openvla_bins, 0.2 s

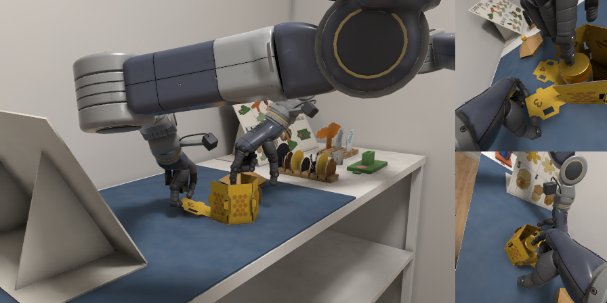R 57 67 944, -1 98 20, -96 4 -27, 53, tips 15 0 124, 15 93 125, 6 44 74, -10 40 66, -21 39 59. L -99 120 972, -3 98 22, -27 20 -94, 29, tips 15 -16 108, 16 -76 108, 7 -43 70, -10 -40 62, -21 -40 56. Base. Camera 340, 0 -98 -21

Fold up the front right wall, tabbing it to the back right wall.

128 128 128 128 128 128 140 128 128 128 128 128 128 128 128 128 128 128 128 128 128 128 137 112 122 133 124 147 36 128 128 128 128 128 128 128 128 127 128 128 127 128 128 127 128 128 128
